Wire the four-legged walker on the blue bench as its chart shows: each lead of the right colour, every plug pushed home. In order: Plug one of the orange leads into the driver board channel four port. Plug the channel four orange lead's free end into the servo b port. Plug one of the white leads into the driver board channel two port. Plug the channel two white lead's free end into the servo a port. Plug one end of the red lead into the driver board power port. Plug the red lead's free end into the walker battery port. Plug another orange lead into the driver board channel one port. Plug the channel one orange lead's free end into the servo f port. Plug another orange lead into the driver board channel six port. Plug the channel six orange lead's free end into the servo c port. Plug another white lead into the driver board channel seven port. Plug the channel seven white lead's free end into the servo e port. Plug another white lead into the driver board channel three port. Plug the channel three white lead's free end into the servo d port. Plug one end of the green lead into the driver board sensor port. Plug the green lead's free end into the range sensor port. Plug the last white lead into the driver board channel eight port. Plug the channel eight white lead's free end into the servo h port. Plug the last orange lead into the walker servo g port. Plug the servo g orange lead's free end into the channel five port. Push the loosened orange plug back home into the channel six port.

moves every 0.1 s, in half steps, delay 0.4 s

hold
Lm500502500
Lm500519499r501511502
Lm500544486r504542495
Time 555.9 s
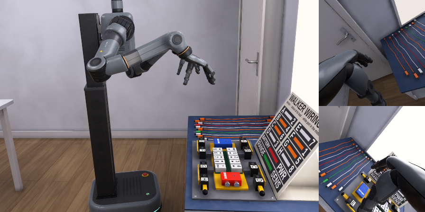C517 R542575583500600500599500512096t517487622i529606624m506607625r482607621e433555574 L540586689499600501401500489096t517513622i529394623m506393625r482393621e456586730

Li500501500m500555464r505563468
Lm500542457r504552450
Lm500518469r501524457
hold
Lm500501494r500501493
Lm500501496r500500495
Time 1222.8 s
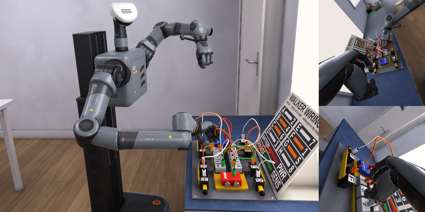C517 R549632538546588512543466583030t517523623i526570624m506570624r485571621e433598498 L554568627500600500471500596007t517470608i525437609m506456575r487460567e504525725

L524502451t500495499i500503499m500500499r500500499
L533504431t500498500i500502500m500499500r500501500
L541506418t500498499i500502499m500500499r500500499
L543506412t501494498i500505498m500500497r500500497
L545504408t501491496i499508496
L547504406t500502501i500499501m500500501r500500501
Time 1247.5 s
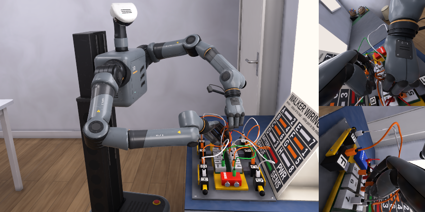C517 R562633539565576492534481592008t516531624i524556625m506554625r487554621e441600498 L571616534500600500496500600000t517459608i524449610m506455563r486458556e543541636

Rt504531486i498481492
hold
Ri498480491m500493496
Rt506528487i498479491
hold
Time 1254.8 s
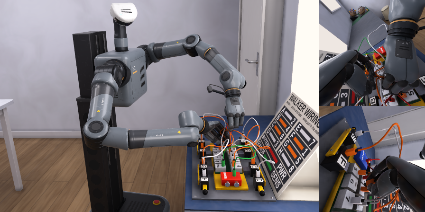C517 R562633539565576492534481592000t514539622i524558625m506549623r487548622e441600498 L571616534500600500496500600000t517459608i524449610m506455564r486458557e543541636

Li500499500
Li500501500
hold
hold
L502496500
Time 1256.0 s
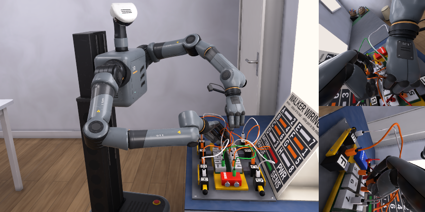C517 R562633539565576492534481592000t514539622i524558625m506549623r487548622e441600498 L571615534500600500496500600006t517470608i525438609m506456575r487460567e543540636

R494506494514504509500 L516462505
R496506494516504509500 L512466506
R498508494514504509500 L510468504
R500508494512502510500 L508472504
R502506494510502506500 L506482504
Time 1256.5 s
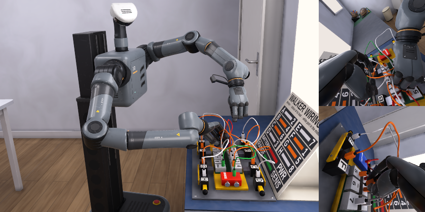C517 R560633538559581498538474589000t514539622i524558625m506549623r487548621e440600499 L575605535500600500496500600006t517470608i525438609m506456575r487460567e543536637

R500506496506502504500 L502490504
R500504498 L500494502
hold
hold
hold
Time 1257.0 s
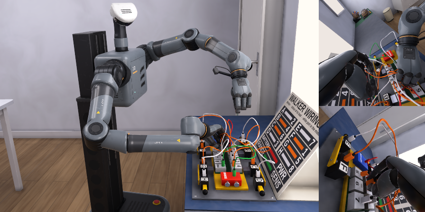C517 R559635537552585507543466584000t514539622i524558625m506549623r487548621e440602500 L577597536500600500496500600006t517470608i525438609m506456575r487460567e542533638

R500504500504500504500
R500510500508500506500
R500510500
R500508500
R500508500
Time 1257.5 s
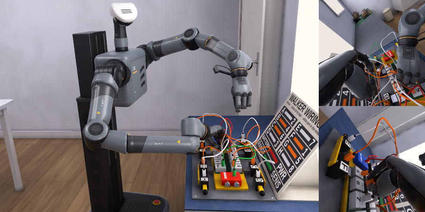C517 R559636537551586508543466583000t514539622i524558625m506549623r487548621e441602500 L577596537500600500496500600006t517470608i525438609m506456575r487460567e542533639

R500508500
hold
hold
R500506498500502502500
R498510498500506502500
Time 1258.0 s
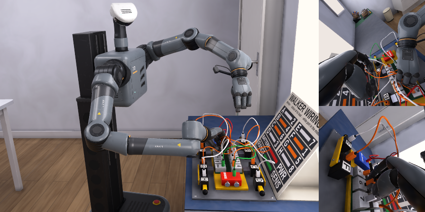C517 R559638537550586511544464582000t514539622i525558625m506549623r487548621e441603501 L577596537500600500496500600006t517470608i525438609m506456575r487460567e542533639

R498514498500508500500
R498516496
R498518496
R500520496500496502500
R500520496500492502500
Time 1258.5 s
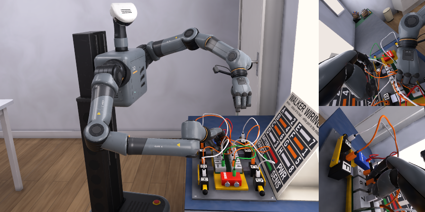C517 R559638537550586510546464581000t514540622i525559626m506549623r487548621e441603501 L577596537500600500496500600006t517470608i525438609m506456575r487460567e542533639

R500518496500492502500
R500518496498492502500
R500520496
R500520496498502504500
R500522496500506504500
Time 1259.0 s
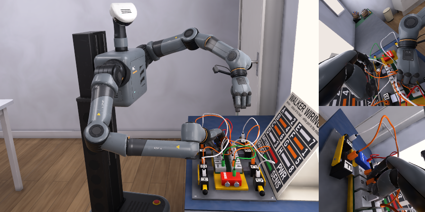C517 R559639537550586512544463582000t514541621i525559626m506550624r487548621e441605502 L577596537500600500496500600006t517470608i525438609m506456575r487460567e542533639

R500522496500506502500
R500520496498504502500
R500520496
hold
hold
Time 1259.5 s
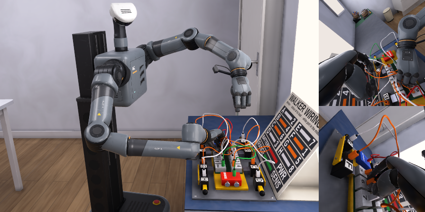C517 R559640537550586512544463582000t513541621i525560626m506550624r487548621e441605502 L577596537500600500496500600006t517470608i525438609m506456575r487460567e542533639

R500522494504500504500
R500524492510500504500
R500526490516498501500
R500526488518498501500
R502526490512498504500
R502526494506500504500
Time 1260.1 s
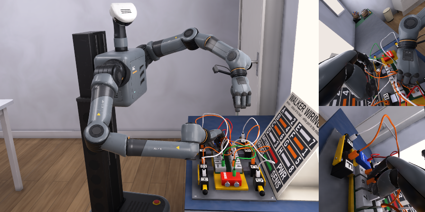C517 R559640537550586512544462581000t513542621i525560626m506550624r487548621e441605502 L577596537500600500496500600006t517470608i525438609m506456575r487460567e542533639

hold
hold
R502526496
hold
R502528494
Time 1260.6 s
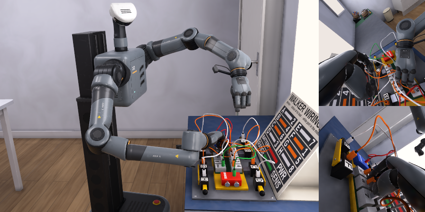C517 R559640536550583524543452577000t513544620i525562626m506552624r487548621e441609505 L577596537501600500496500600006t517470608i525438609m506456575r487460567e542533639

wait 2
R502526496498500504500
R502526498496500504500
R502526498492500504500
R502524500490500504500
R502524500492500504500
R502524500492500504500
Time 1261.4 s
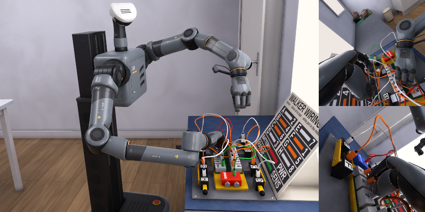C517 R559640536550583523543453577000t513544620i525562626m506552624r487548621e441609505 L577596537501600500496500600006t517470608i525438609m506456575r487460567e542533639

R502524502492500504500
hold
hold
hold
R500526498
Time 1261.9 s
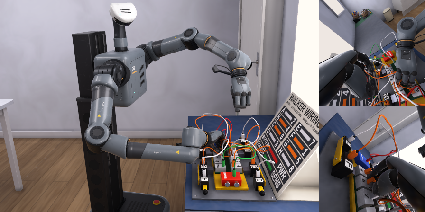C517 R559640536549585517544458580000t513544620i525562626m506552624r487548621e441607503 L577596537501600500496500600006t517470608i525438609m506456575r487460567e542533638

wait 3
R502526500496500504500
R502528500
R500530500496502504500
R500530502494504504500 L504504498
R500532502494502504500
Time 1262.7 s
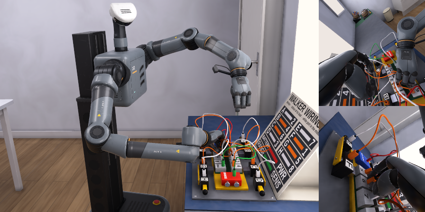C517 R559640536549585517544459580000t513544620i525562626m506552624r487548621e441606503 L577596537501600500496500600006t517470608i525438609m506456575r487460567e542533639

R500532502494502504500
hold
hold
hold
hold
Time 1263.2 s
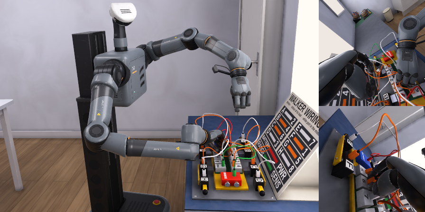C517 R559640536549586512546462581000t513544620i525562626m506552624r487548621e441605502 L577596537501600500496500600006t517470608i525438609m506456575r487460567e542533639

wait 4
R502528500
R502520498500500504500
R500514498502500504500
R500510498504500502500
R500508498
R500506498502500502500
R500504500502500502500
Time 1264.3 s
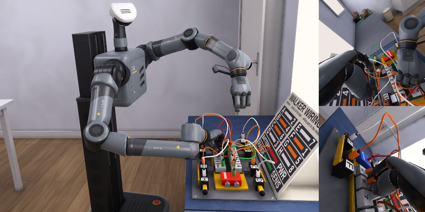C517 R559640537549586511546464581000t513544620i525562626m506552624r487548621e441604501 L577596537501600500496500600006t517470608i525438609m506456575r487460567e542533639

hold
R500504500
hold
hold
R500502498
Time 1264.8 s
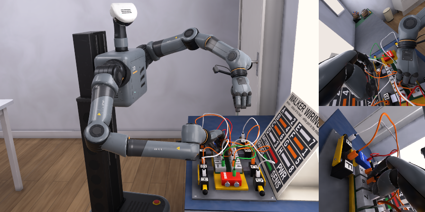C517 R559640536548586513546462580000t513544620i525562626m506552624r487548621e441604501 L577596537500600500496500600006t517470608i525438609m506456575r487460567e542533639

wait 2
R500502500t506519491i498476491m500491496r500501500
R500500502t505507497i499486494m500499498r499507500
R502500502t504493502i500497498m500508500r499513500
R500500502t503488503i500501498m500510500r499510500
R500500504t504487504i500501499m500511501r499511500
R498500504t504487504m500506501r499508500
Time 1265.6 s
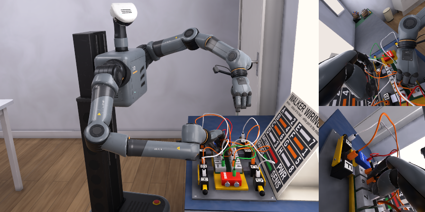C517 R559640537548587513546462580000t513543620i525561626m506551624r487548621e441604501 L577596537500600500496500600006t517470608i525438609m506456575r487460567e542533639

R496500502t504488503i500500499m500502500r499507500
R496500500t504488502
R496498500i500501500
R494494500t503490501i500500501
R494488500r500499500
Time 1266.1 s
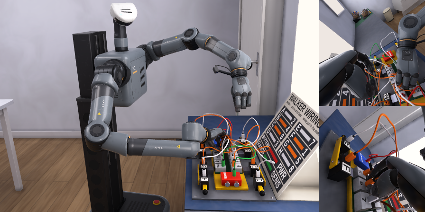C517 R559638537549586513546462580011t515535623i525563625m506563625r486564621e441604501 L577596537500600500496500600006t517470608i525438609m506456575r487460567e542533639

R494484500t499500500
R496488500t498506499r500498500
Rt498507499
Rm500499500r500498500
Rt499502500
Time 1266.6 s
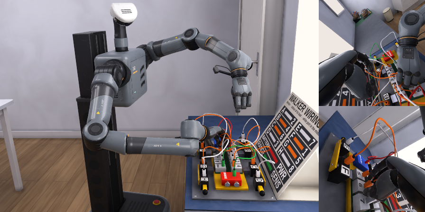C517 R558636537548587513547462580023t520524624i525563625m506563624r486566621e440602500 L577596536500600500496500600006t517470608i525438609m506456575r487460567e542533639

Rt499497500i500504499m500503500r500503500
R498492500t500494500i501506499m500508500r499507500
R494486502i501506500m500509500r499508500
R490482502m500504500r499506500
R490478502r500504500
R488474502r500502500
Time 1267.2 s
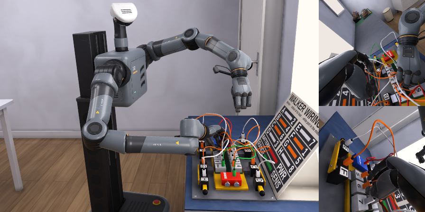C517 R558635537548587513547462580016t517530624i525563625m506563624r486564621e439602499 L577596536500600500496500600006t517470608i525438609m506456575r487460567e542533639

R486474503m500499500r500499500
R486474503r500497500
R488472500
R488474500
R486476501r500499500
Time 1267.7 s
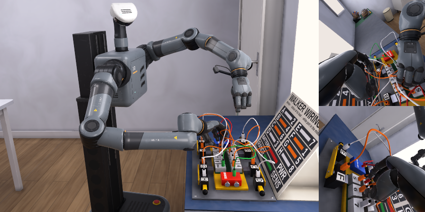C517 R555630538548587513547462580028t517525623i526569625m506570624r485573621e437598498 L577596537500600500496500600006t517470608i525438609m506456575r487460567e542533639

R488478502
R490482502
R494488500
hold
hold
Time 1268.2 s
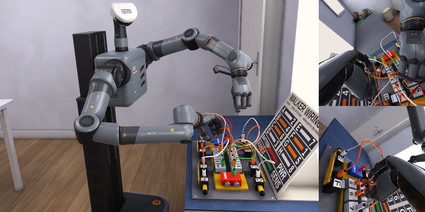C517 R552623538548587513547462580028t517525623i526569625m506569624r485570621e434594496 L577596537500600500496500600006t517470608i525438609m506456575r487460567e542533639

hold
R500498500t500494500i501506500m500506500r499506500
R500492500r499507500
R498488500r499507500
R498488500r500504500
R498488500
